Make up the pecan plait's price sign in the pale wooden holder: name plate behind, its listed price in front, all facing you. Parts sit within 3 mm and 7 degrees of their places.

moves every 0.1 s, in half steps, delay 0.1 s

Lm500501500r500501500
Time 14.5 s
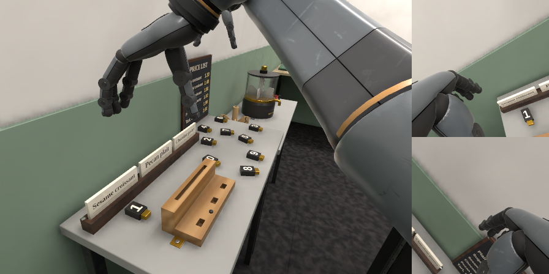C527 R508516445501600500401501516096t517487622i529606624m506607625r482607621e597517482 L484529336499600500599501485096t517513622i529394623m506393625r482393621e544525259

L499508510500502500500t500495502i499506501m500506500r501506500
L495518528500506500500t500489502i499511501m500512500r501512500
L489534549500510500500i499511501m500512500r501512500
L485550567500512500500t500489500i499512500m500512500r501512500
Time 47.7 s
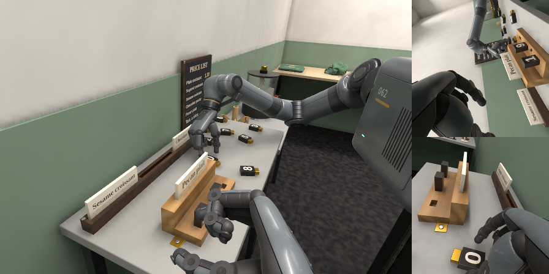C527 R509595411527594479427507432027t517517624i526576625m506544574r487540567e593577463 L502555298413531538469525408027t517484624i526423625m506456575r487459566e618536231

R500520500r500500501
hold
R500504500
hold
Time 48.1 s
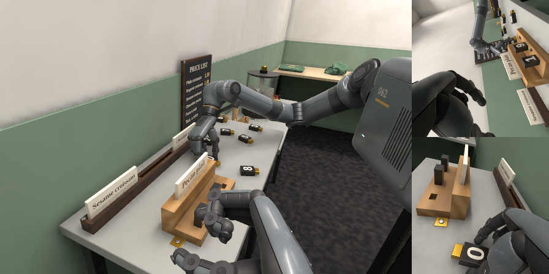C527 R509600410528594479427507432024t517519624i526574625m506544574r487540567e594578463 L502555299413531538469525408027t517484624i526423625m506456575r487459566e618536231

hold
Rt500505500i499494500
hold
Rt500505500i499494500
Rt500505500i499494500
Rt500504500i499494500
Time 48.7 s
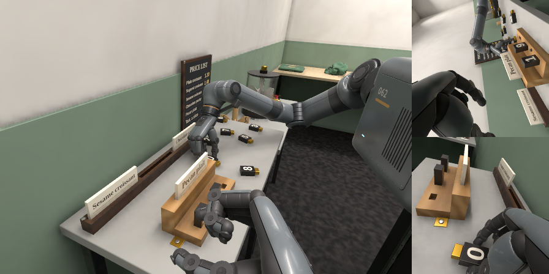C527 R509600410527594479427507432017t517523624i525569625m506544574r487540567e594578463 L502555298413531538469525408027t517484624i526423625m506456575r487459566e618536231

Rt500500499i500497499
Rt501506498i499492497m500500499r500500498
Rt502513497i499488496m500500497r500500497
Rt502515497i499487496
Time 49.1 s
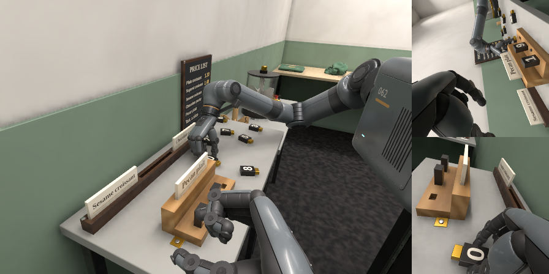C527 R509600410527594479427507432015t516524623i525566625m506544574r487540567e594578463 L502555298413531538469525408027t517484624i526423625m506456575r487459566e618536231

Rt501509498i499493498m500500497r500500497
R501490496501498503500t501507499i499494499m500500497r500500497
R503476492506498508500m500500497r500500497
R505456485510498514500m500500497r500500497
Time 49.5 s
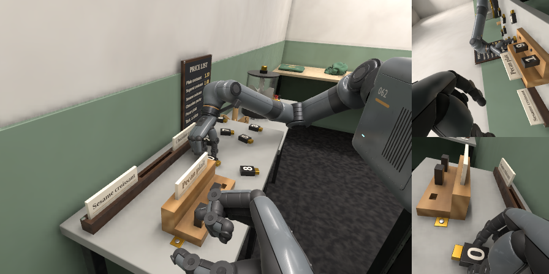C527 R509599410527594480427507432013t516525623i525566625m506544570r487540563e594578463 L502555299413531538469525408027t517484624i526423625m506456575r487459566e618536231

R509440474517496519500m500500497r500500497
R512436466524496523500i499492498m500500497
R513440462525496526500t502507499m500500497r500501498
R513448462525496526500t502509498i499490497m500501498r500501498
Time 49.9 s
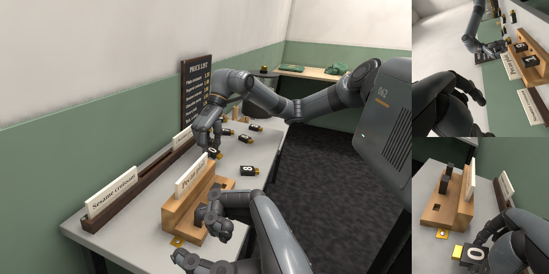C527 R510588406514599492428505431013t516525623i525566625m506544567r487540559e592575465 L502555299413531538469525408027t517484624i526423625m506456575r487459566e618536231

R513458462524496528500t502511498i499489497m500501498
R513466464522494529500t502509498i499491497r500501498
R514474465522494529500t502507499i500494498
R514480465519494530500
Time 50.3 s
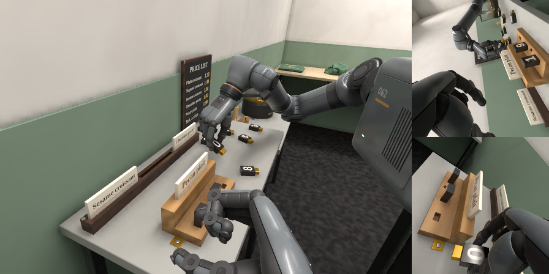C527 R512579398494599510429503429014t516525623i525565625m506545564r487542557e589571466 L502555298413531538469525408027t517484624i526423625m506456575r487459566e618536231

R514486467518494532500r500501500
R513492469518494532500
R515498469518494532500
R515502469517492531500e510532478
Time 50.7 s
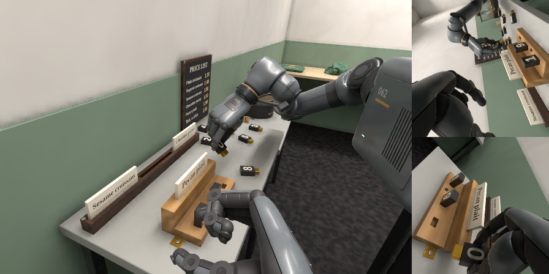C527 R514575392470593523432497426014t517525624i525566625m506545564r486543556e588571465 L502555298413531538469525408027t517484624i526423625m506456575r487459566e618536231

R515506469515492531500e524570449
R514510471515494531500e536580440
R514512473516494533500e537552462
R512514472516494533500
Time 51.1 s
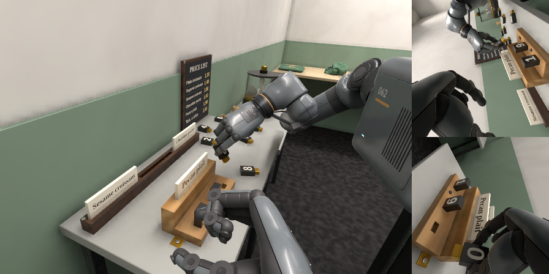C527 R517576385449580531438491422014t517525624i525566625m506545564r486543557e592582457 L502555298413531538469525408027t517484624i526423625m506456575r487459566e618536231

R511516474516494533500
R511520474515492535500
R514524473515492535500
R514528473514492532500m500500501r500500501
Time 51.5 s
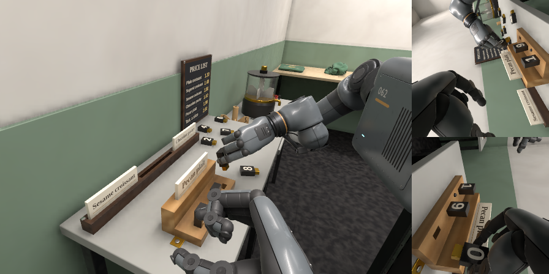C527 R518578380429561536445485418014t517525624i525566625m506545564r486543557e599586456 L502555299413531538469525408027t517484624i526423625m506456575r487459566e618536231

R511528474513494530500
R508526477512494525500
R506520483509496518500
R503512491505498510500
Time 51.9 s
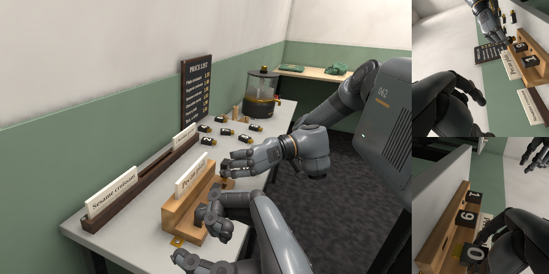C527 R521583374416540538453483414014t517525624i525566625m506545565r486543557e604588456 L502555298413531538469525408027t517484624i526423625m506456575r487459566e618536231

R501504496502498505500
hold
hold
R500500500
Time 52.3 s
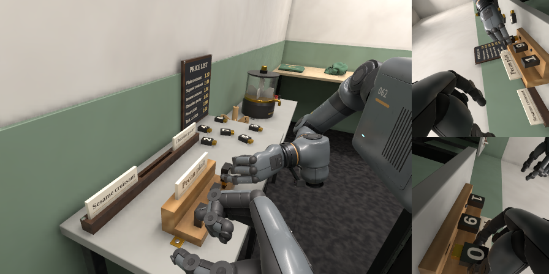C527 R521585372414534537455482413014t517525624i525566625m506545565r486543557e605588456 L502555298413531538469525408027t517484624i526423625m506456575r487459566e618536231

R498504499497502501500
R496508501496502501500
R496510501497502501500
R498510499
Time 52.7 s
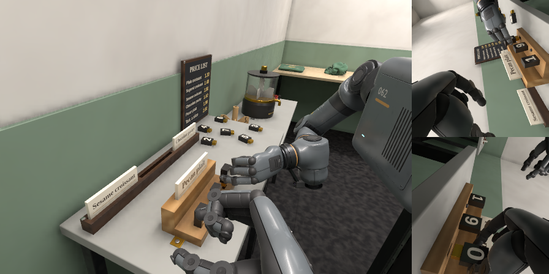C527 R521586372414535538454481413014t517525624i525566625m506545565r486543557e605588456 L502555298413531538469525408027t517484624i526423625m506456575r487459566e618536231

R500512500
R502512501
R502512501
R500512500
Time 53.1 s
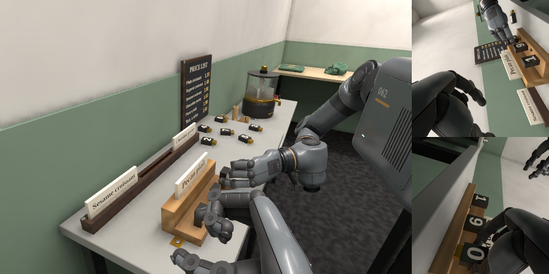C527 R520588372414534538454480414014t517525624i525566625m506545565r486543557e606589456 L502555298413531538469525408027t517484624i526423625m506456575r487459566e618536231

R500512500
R500510500
R500506500
hold
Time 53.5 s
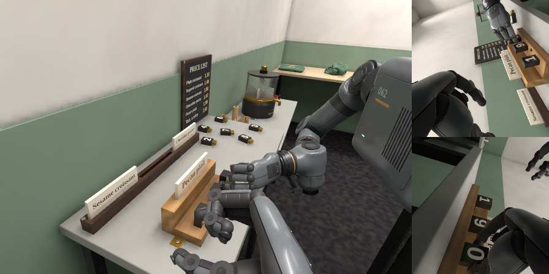C527 R520591372414534538454480414014t517525624i525566625m506545565r486543557e607589456 L502555298413531538469525408027t517484624i526423625m506456575r487459566e618536231

Rt501508498i499492498m500500499
Rt501510498i499490498r500500499
Rt501509498i499491498
Rt501504499i500496499
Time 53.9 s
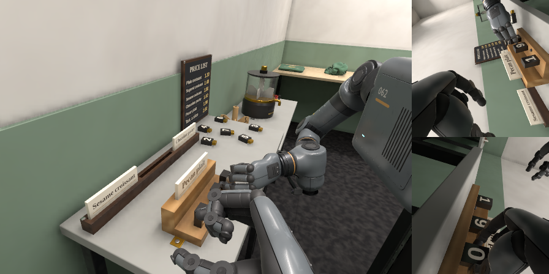C527 R520591372414534538454480414014t516525623i525566625m506545564r486543557e607589456 L502555298413531538469525408027t517484624i526423625m506456575r487459566e618536231

R499500502t501499500i500501500m500500501r500500501
Rt501498500r500500501
R500498500t500498500i500502500
R510488495t500497500i500502500
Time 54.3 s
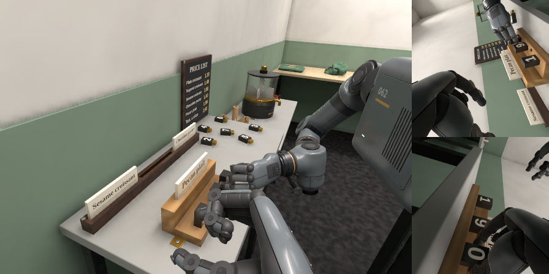C527 R520591373414535538454480414016t516523623i525568625m506545565r486543557e607589456 L502555298413531538469525408027t517484624i526423625m506456575r487459566e618536231

R520476490t500496500i500505499
R524456481t501496500i501506500m500499505r500498504e487508483
R519436471t501500500i500502500m500500506r500499505e469514468
R501422462t500496500i500505500m500500506r500499505e448518448
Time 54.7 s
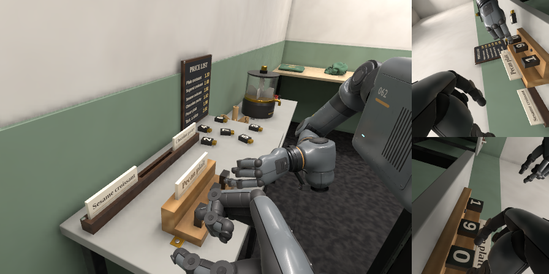C527 R524584370414534538454480414022t516520623i526573625m506544567r487542560e606590454 L502555299413531538469525408027t517484624i526423625m506456575r487459566e618536231

R484414456t500491500i501509500m500500505r500499505e433516432
R477416458t500485500i501515500m500500504r500499504e428508428
R477424462498500499500t500487500i501512500m500500503r500499503e433500432
R483440471
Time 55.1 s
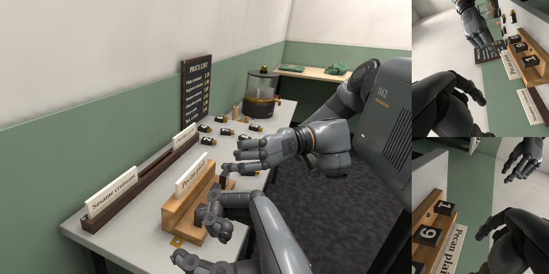C527 R521566361414535538454481414038t517509624i527584625m506544574r487540566e593593441 L502555298413531538469525408027t517484624i526423625m506456575r487459566e618536231

R488456479i500503500
R493478489
R497492497
hold
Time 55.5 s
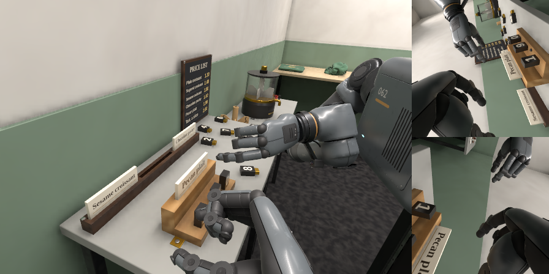C527 R519559357414535538454480414047t516504623i527589625m506544575r487540566e585592432 L502555298413531538469525408027t517484624i526423625m506456575r487459566e618536231

hold
hold
hold
hold
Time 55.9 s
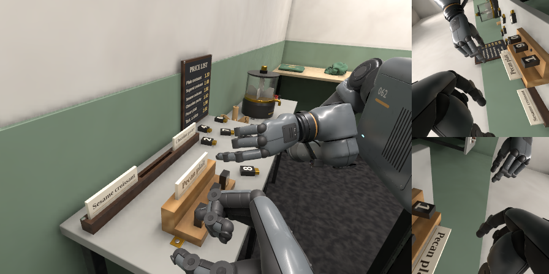C527 R519559357414535538454480414047t516504623i527589625m506544575r487540566e585592432 L502555298413531538469525408027t517484624i526423625m506456575r487459566e618536231

hold
hold
hold
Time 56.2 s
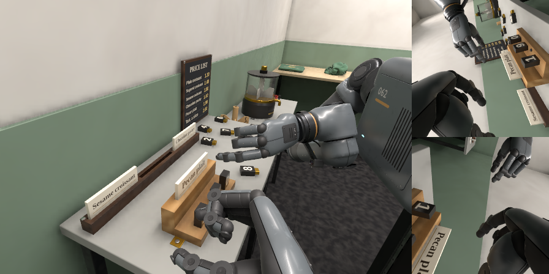C527 R519559357414535538454480414047t516504623i527589625m506544575r487540566e585592432 L502555298413531538469525408027t517484624i526423625m506456575r487459566e618536231

hold
hold
hold
hold
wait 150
done
